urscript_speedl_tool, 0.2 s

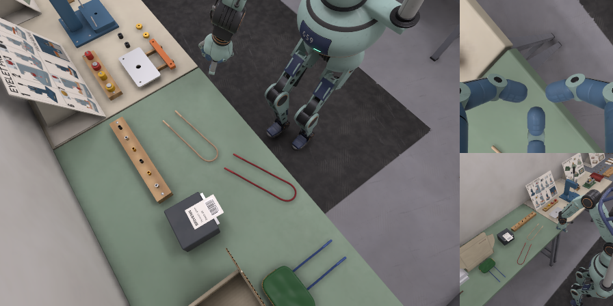R -88 790 697, -26 95 19, 74 32 -58, 21, tips 0 -18 132, 16 9 132, -16 9 132. Base. Camera 856, -3 91 41, 100 4 0

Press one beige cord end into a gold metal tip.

speedl(in_tool([0.000, 0.000, 0.000, 0.00, 0.00, 0.00]), a=5)
rq_move(217)
set_thumb([0.000, 0.000, 0.000])
set_index([0.000, 0.000, 0.000])
set_middle([0.000, 0.000, 0.000])
set_base([0.213, 0.115, -0.01])
